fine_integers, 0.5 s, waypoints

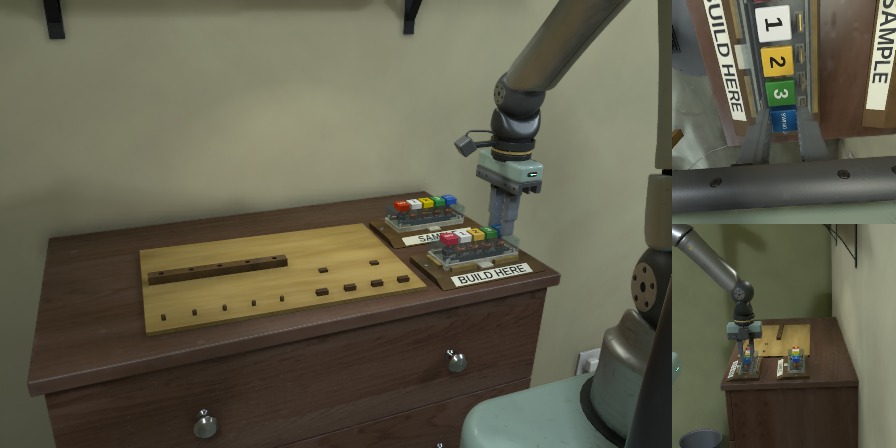R 441 -71 65, 0 0 -100, 100 2 0, 23. Base. Camera -296 517 433, 86 -33 -38, -35 -94 2
44113,-7066,6482,-21948,-22424,-37,2261,0,0,0

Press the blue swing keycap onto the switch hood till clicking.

44115,-7083,5448,-21941,-22413,-30,0,-34,5,0
